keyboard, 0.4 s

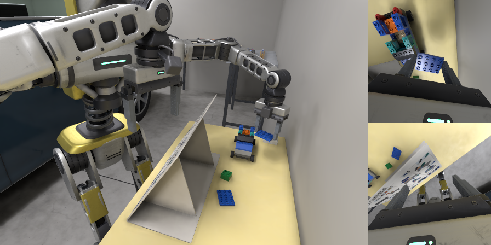R -60 211 437, 0 100 0, -71 0 -71, 110. L 325 399 714, 1 100 0, 68 0 -73, 63. Base. Camera 532, 1 45 89, 100 -3 0

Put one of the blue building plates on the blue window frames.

L> a28 f10 w91 q22 x12
